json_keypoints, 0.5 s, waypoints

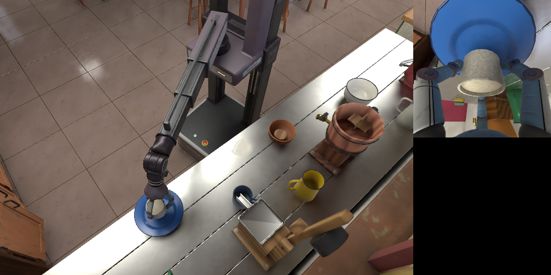R 850 375 72, 34 16 -93, 6 98 18, 72, tips 0 -45 146, 38 22 147, -38 21 146. Camera 981 781 1186, -39 -36 -84, -67 75 -1
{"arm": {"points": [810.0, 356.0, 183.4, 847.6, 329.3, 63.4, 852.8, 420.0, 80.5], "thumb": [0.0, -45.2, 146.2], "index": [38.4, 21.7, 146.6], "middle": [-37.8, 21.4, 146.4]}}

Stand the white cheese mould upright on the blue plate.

{"arm": {"points": [808.3, 355.3, 147.1, 847.8, 336.5, 28.8, 852.0, 412.6, 43.6], "thumb": [0.0, -31.1, 143.6], "index": [22.4, 12.0, 142.6], "middle": [-21.6, 9.8, 142.4]}}
